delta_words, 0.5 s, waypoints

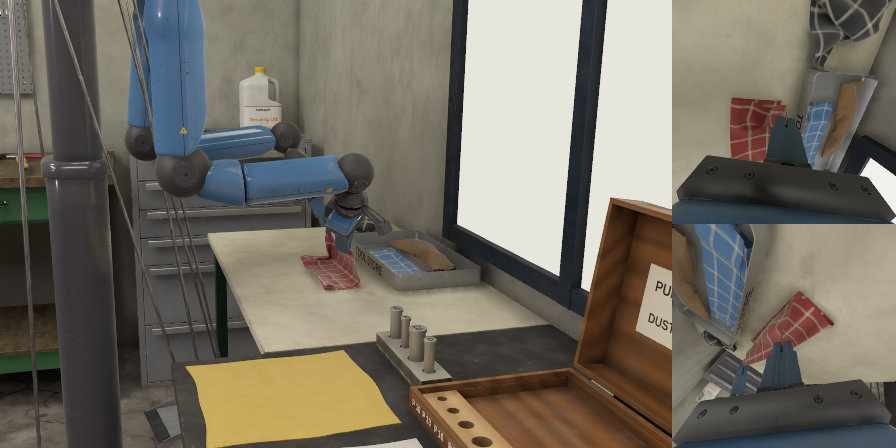R 20 396 1510, -8 79 60, -48 50 -72, 2. L -24 394 1741, 41 91 9, 89 -42 18, 2. Base. Camera 1289, 0 23 97, 100 -1 0

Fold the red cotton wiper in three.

R right 6 up 7 tipnear 1 tipleft 2 close 2 L right 4 up 4 near 1 tipnear 1 tipleft 3 close 2 B500500500
